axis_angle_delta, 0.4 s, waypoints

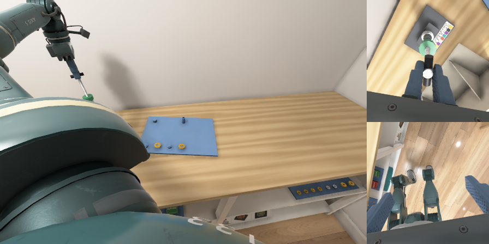R 372 -188 396, 0 0 -100, 0 -100 0, 110. L 180 762 296, 0 0 -100, -25 -97 0, 15. Base. Head 46 42. Camera 87 60 556, 52 54 -67, 72 -69 0

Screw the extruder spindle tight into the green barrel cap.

left rotation: -0.01 -0.01 -1.00 15.6; gripper: 0.0
base: 0.0 0.0 0.0
head: -0.1 0.0
